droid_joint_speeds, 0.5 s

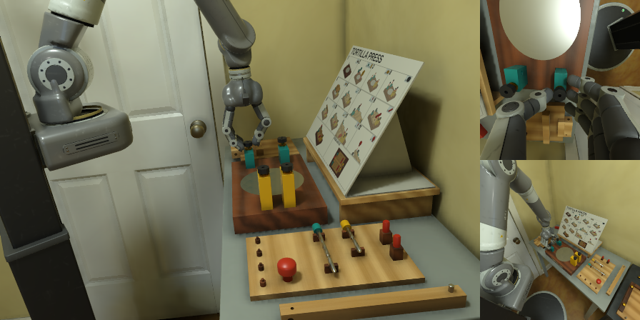R joints 22 25 12 125 -20 36 -158, 480 -85 124, 0 0 -100, -84 54 0, 24, tips 0 -25 176, 30 22 178, 0 22 179, -30 21 178. Torso joints 860. Base. Camera -100 -926 461, 51 78 -36, 81 -58 -11

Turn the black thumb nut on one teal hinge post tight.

[-0.36, -0.02, -0.41, 0.00, 0.37, -0.01, 1.56, 0.97, 0.000, 0.054, -0.021, 0.000, -0.029, -0.011, 0.000, -0.035, -0.012, 0.000, -0.031, -0.011, 0.000, 0.000, 0.000, 0.000]
